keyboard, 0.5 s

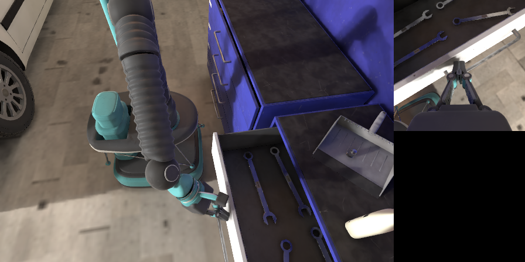R 63 635 134, 63 73 -25, -36 0 -93, 0. Camera 1272, -1 84 55, 100 2 0

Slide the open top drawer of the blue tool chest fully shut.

> d102 w14 k1 q5 l2
